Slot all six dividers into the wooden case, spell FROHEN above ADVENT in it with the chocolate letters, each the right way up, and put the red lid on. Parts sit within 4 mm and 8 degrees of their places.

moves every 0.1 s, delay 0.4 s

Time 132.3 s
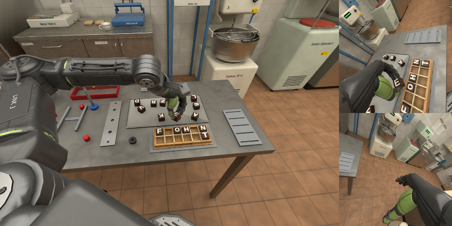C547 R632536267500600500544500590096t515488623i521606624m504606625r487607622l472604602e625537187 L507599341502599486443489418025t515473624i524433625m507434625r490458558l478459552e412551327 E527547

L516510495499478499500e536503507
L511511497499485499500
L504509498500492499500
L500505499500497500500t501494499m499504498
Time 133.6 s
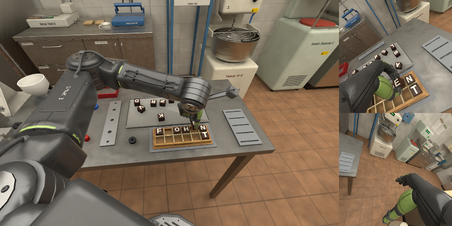C547 R632535266500600500544500590096t515488623i521606624m504606625r487607622l472604602e625536187 L523606337515598488509486401024t516473624i524433625m506434625r490458558l478459552e444552337 E527547

L498504499
L497504501
L495504503
L497503501503500503500
L501503498507500507500
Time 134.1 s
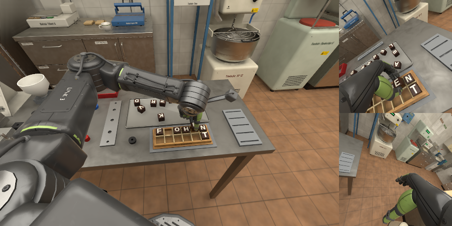C547 R632535266500600500544500590096t515488623i521606624m504606625r487607622l472604602e625536187 L523609337514598488507487401024t516473624i524433625m506434625r490458558l478459552e444553337 E527547

L504505496509500510500
L504506495508500510500
L502503497505500506500
L500500499t499494499m500503500
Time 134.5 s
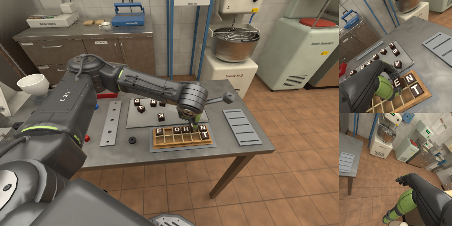C547 R632535266500600500544500590096t515488623i521606624m504606625r487607622l472604602e625536187 L523611337513599490507489401024t516473624i524434625m506434625r490458558l478459552e445554337 E527547

hold
hold
hold
hold
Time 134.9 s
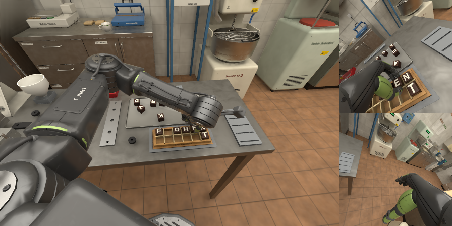C547 R632536266500600500544500590096t515488623i521606624m504606625r487607622l472604602e624536187 L524613337500600501508501400024t516473624i524433625m506434625r490458558l478459552e455554338 E527547

Lt500497499i500501499m500502499
Lt501500500i500499500m500501500
Lt500502500i500498500m500498500
Lt500504500i500496500m500495500
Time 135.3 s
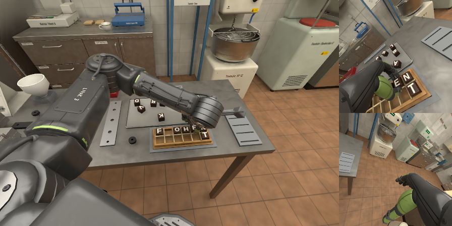C547 R632535267500600500544500590096t515488623i521606624m504606625r487607622l472604602e625536187 L524613337500600501508501400025t515473624i524434625m506434626r490458558l478459552e455554338 E527547

Lt500505500i500495500m500493500r500500502l500500502
Lm500495500r500500503
Lt500502500m500498500r500501504l501503503
Lr500500504l501502503
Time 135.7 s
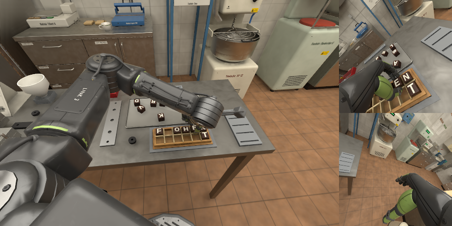C547 R632535267500600500544500590096t515488623i521606624m504606625r487607622l472604602e624536187 L524613337500600501508501400027t515475624i524432625m506433626r490458558l478459552e455554338 E527547

Ll501501503
Lr500500502
L498498500r500500502l500500502
L498496500500500501500l500500502
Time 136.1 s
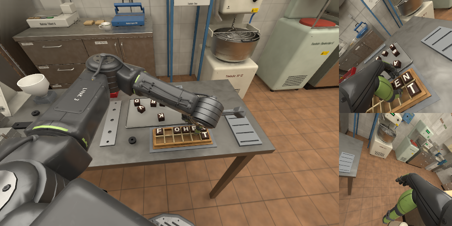C547 R632535267500600500544500590096t515488623i521606624m504606625r487607622l472604602e624536187 L524613337500600501508501400037t515479624i524428625m506427626r490459561l478460555e455554338 E527547

L498489500r500500501
L497481502r500501501
L491476509500502499500e487485499
L482477519500503499500r500501501e471485499
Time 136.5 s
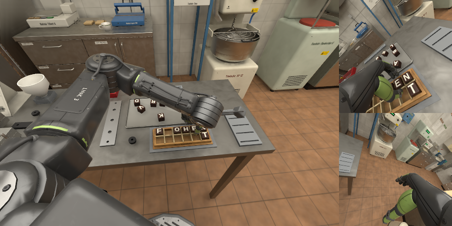C547 R632535267500600500544500590096t515488623i521606624m504606625r487607622l472604602e624536187 L524613337500600501508501400037t515479624i524428625m506427626r490459564l479461558e455554338 E527547

L473480531500505500500e458488497
L465485541499507500500e448494493
L461490547500508500500e446499489
L459496549500508499500e448502485
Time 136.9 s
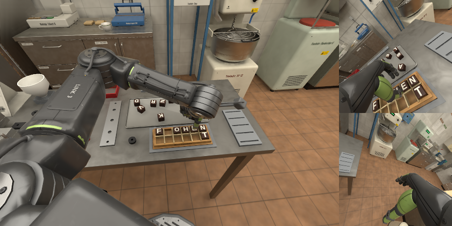C547 R632536267500600500544500590096t515488623i521606624m504606625r487607622l472604602e624537187 L521605340500600501506501400037t515479624i524428625m506427626r490459565l478461559e452550338 E527547

L460502546500507499500
L464507542501506500500
L472512534501505500500
L480516523500504500500
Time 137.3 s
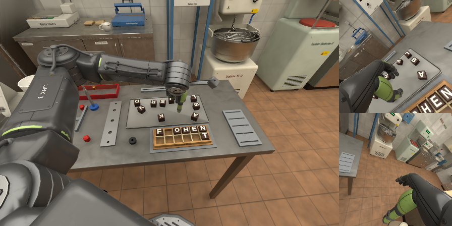C547 R632536267500600500544500590096t515488623i521606624m504606625r487607622l472604602e625537187 L507600358499600500496500400037t515479624i524428625m506427626r490460566l478461559e432547334 E527547

L488514512
L495509504501501500500
L498504500
hold
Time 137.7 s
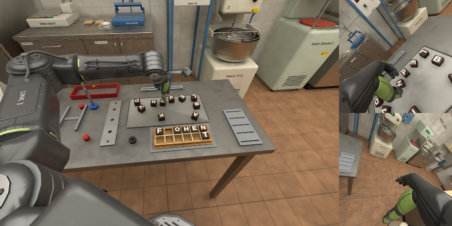C547 R632535267500600500544500590096t515488623i521606624m504606625r487607622l472604602e625536187 L493603375500600500487500401037t515479624i524427625m506427626r490460566l478461559e416550329 E527547

hold
hold
hold
hold
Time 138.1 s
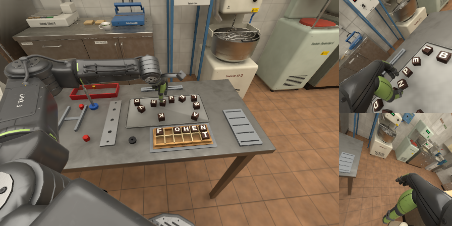C547 R632535266500600500544500590096t515488623i521606624m504606625r487607622l472604602e625536187 L491607377500600500485500401037t515479624i524427625m506427626r490460566l478461559e414552328 E527547

hold
L499502500500501500500
L499506500500502500500
L499510500500502500500
L499511500
L499510500500501500500
L499508500
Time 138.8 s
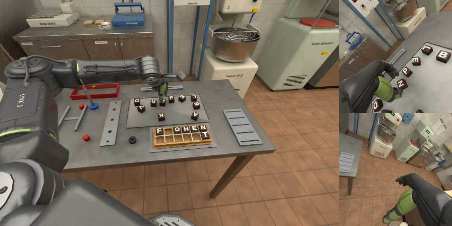C547 R632535266500600500544500590096t515488623i521606624m504606625r487607622l472604602e625536187 L491608377500600500484500401037t515479624i524427625m506427626r490460566l478461559e414552328 E527547

L499505500
L499502499t500495500i500505500m500506499e501498501
hold
L500499499t500495500i500505500m500505500
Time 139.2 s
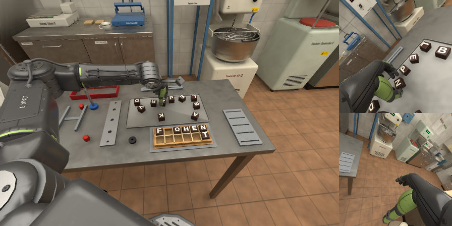C547 R632535266500600500544500590096t515488623i521606624m504606625r487607622l472604602e625536187 L490613377499600500482500402037t515479624i524427625m506427626r490460566l478461559e414554328 E527547

Lt500496500i500505500m500504500
Lt500496500i500505500m500505500
Lt500499500i500501500m500501500
Lt501495499i499501499m500501499r500500499
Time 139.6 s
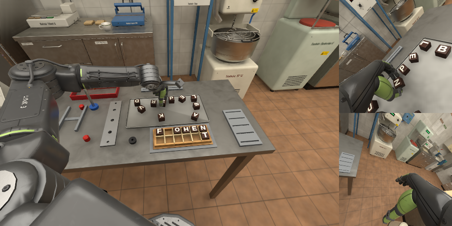C547 R632536266500600500544500590096t515488623i521606624m504606625r487607622l472604602e625536187 L490615377500600500482500402028t515475624i524432625m506432625r490460566l478461559e414554328 E527547

Lt501492498i499502499m500502499r500500497l501500497
hold
L499497500t500492498i500505499m500504499r500500497
L499493499r500500497l501499497
L499486499t500493499
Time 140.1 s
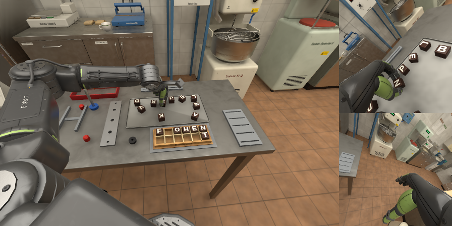C547 R632536266500600500544500590096t515488623i521606624m504606625r487607622l472604602e625537187 L491614377500600500482500402026t515474625i524434625m506434625r490460566l478461559e414554328 E527547

L500480498500501500500r500500497
L504477493499505499500i499504499r500499497l500499498
L509478485498511499500
L516479476497518499500
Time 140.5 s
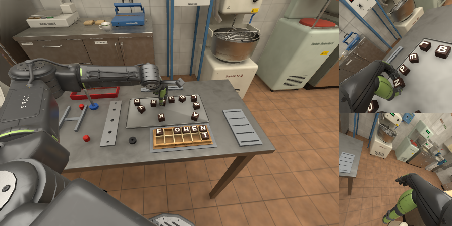C547 R632536266500600500544500590096t515488623i521606624m504606625r487607622l472604602e625537187 L491613377499600500482500402024t515473624i524434625m506434625r490460562l479461556e414554328 E527547

L522482467497524499500
L526486462496529498500t501492498r500499499e501494500
L528490459495532498500e505494502
L529493458495532499500e510496505
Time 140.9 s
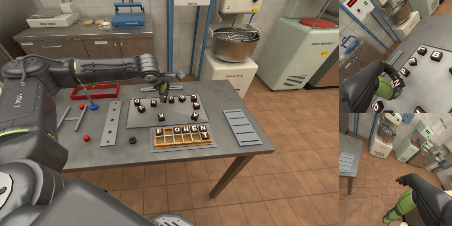C547 R632536266500600500544500590096t515488623i521606624m504606625r487607622l472604602e625536187 L493605374500600499474499403024t515473625i524434625m506434625r490459559l479459553e413551327 E527547

L530497457495532500500e515499508
L530500457495532501500e520499510
L529504458495532501500
L526507462495529501500
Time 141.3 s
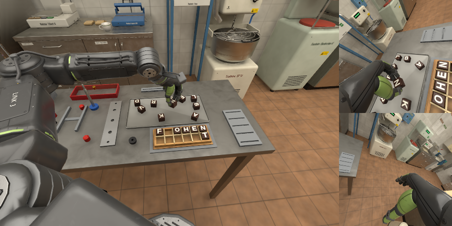C547 R632536267500600500544500590096t515488623i521606624m504606625r487607622l472604602e625537187 L504599358500600492438494422024t515473624i524434625m506434625r490458558l479459553e413549327 E527547

L523510467496525501500
L516514475497518501500
L510514484498512501500
L504510492
